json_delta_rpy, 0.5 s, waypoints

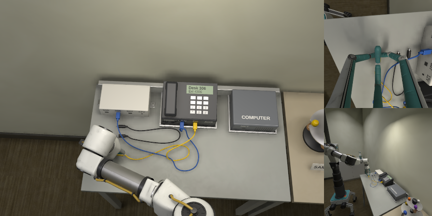R 545 -66 15, 14 3 -99, 92 -38 11, 24, tips 0 -7 199, 7 8 201, 33 -19 151. Base. Camera 267 -347 1248, 38 12 -92, 29 -96 -1

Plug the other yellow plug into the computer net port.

{"arm": {"position": {"x": -2.1, "y": 0.2, "z": -0.8}, "rotation": {"roll": 0.0, "pitch": 0.2, "yaw": 0.0}, "grip": 0.16, "thumb": {"thumb_x": 0.0, "thumb_y": -3.0, "thumb_z": -1.5}, "index": {"index_x": 4.1, "index_y": 2.5, "index_z": -1.0}, "middle": {"middle_x": 0.2, "middle_y": -0.2, "middle_z": 0.4}}}
